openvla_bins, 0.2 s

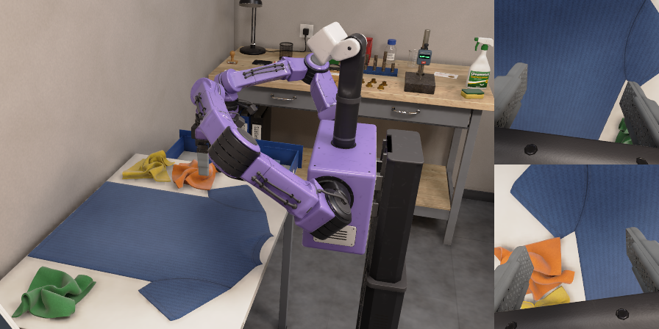R -64 -80 1818, -1 89 46, -22 45 -87, 94. L -110 -4 1528, -2 89 46, -22 45 -87, 94. Base. Camera 1159, 2 -89 -46

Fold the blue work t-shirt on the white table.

128 133 131 128 128 128 255 128 133 131 128 128 128 255 128 128 128
